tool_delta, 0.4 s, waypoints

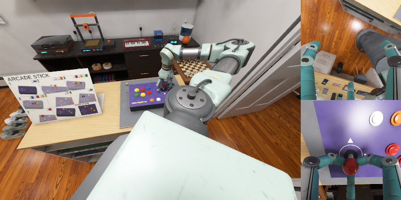R 96 500 518, 0 100 1, -93 -1 38, 27, tips 0 -22 132, 19 10 132, -18 10 131. L -432 132 -84, 0 100 0, 46 0 89, 142, tips 0 82 147, 71 -41 147, -71 -41 147. Base. Head -62 52. Camera 605, 0 79 62, 100 0 0

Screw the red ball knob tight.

R500500500501501516486t500509495i487493491m509492495 L500500500500500500500 B500500500 E501500
